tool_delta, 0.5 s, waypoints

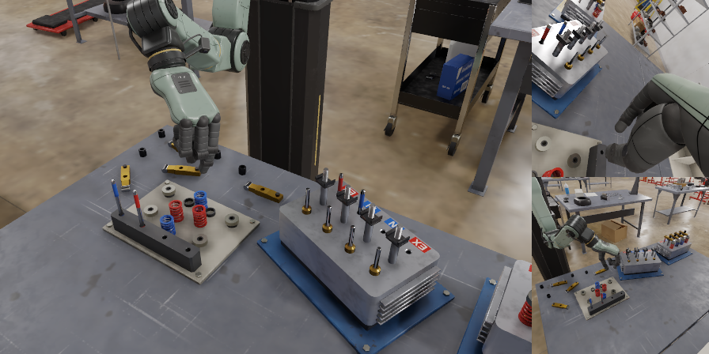R -128 499 705, -7 99 -14, 59 -7 -81, 10, tips 19 36 149, 21 77 150, 8 52 89, -13 49 80. Base. Camera 703, 0 61 79, 100 1 0

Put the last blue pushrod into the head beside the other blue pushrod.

R378377545502500500501t500500500i500500500m500500500r500500500
